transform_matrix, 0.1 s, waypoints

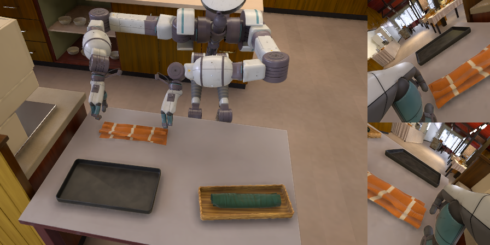R 625 -599 59, 6 -1 -100, 99 -15 6, 19, tips 24 31 133, 25 86 136, 8 54 93. L 677 -264 57, 5 -1 -100, -99 15 -5, 20, tips 24 -30 133, 26 -86 136, 9 -54 92. Base. Camera 1700 -194 997, -74 0 -67, -1 100 2
right matrix: 0.154 0.986 0.057 0.625 0.988 -0.154 -0.006 -0.599 0.003 0.057 -0.998 0.059; gripper: 0.019; thumb: 0.024 0.031 0.133; index: 0.025 0.086 0.136; middle: 0.008 0.054 0.093
left matrix: -0.151 -0.987 0.054 0.677 -0.989 0.151 -0.010 -0.264 0.001 -0.055 -0.998 0.057; gripper: 0.020; thumb: 0.024 -0.030 0.133; index: 0.026 -0.086 0.136; middle: 0.009 -0.054 0.092
base: 0.000 0.000 0.000

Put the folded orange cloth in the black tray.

right matrix: 0.156 0.986 0.057 0.636 0.988 -0.155 -0.006 -0.580 0.003 0.057 -0.998 0.033; thumb: 0.024 0.032 0.133; index: 0.025 0.085 0.135; middle: 0.008 0.055 0.093
left matrix: -0.160 -0.986 0.052 0.682 -0.987 0.159 -0.017 -0.284 0.008 -0.054 -0.998 0.031; gripper: 0.019
